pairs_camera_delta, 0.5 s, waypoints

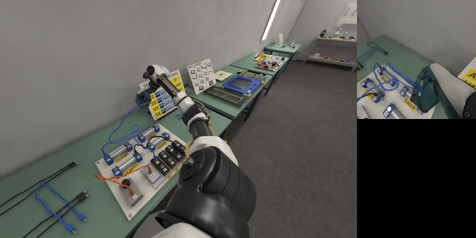R -210 -66 717, -9 98 19, -90 -16 41, 2, tips 18 34 106, 19 57 108, 6 45 62, -10 44 55, -22 42 50. Base. Head -64 40. Camera 662, 1 -76 -65

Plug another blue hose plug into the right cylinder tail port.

position x=+18 y=+31 z=-25 rotation rx=-17.3 ry=-10.4 rz=+4.1 grip=-1 thumb thumb_x=+1 thumb_y=+10 thumb_z=-5 index index_x=+2 index_y=-12 index_z=-7 middle middle_x=+0 middle_y=+1 middle_z=+0 ring ring_x=+0 ring_y=-1 ring_z=+1 little little_x=+1 little_y=+0 little_z=+1 | base forward=+0 left=+0 turn_left=+0.0
